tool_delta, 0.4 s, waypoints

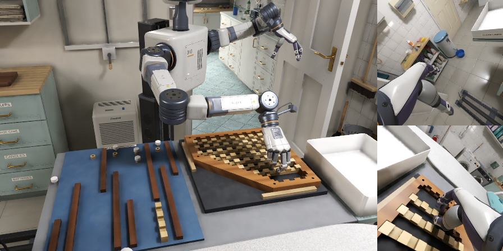R 313 637 887, 0 100 -3, 28 -3 -96, 22, tips 15 28 124, 24 65 125, 7 66 126, -10 42 59, -22 41 54. L 465 421 1464, 0 100 0, -95 0 31, 96, tips 15 12 123, 21 -106 124, 4 -106 125, -13 -107 122, -28 -104 102. Base. Camera 700, 0 48 88, 100 -1 0

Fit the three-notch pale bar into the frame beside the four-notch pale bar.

R427515472501500472501t500499500i500501500m500500500r500498504l500499504 L500500500 B500500500
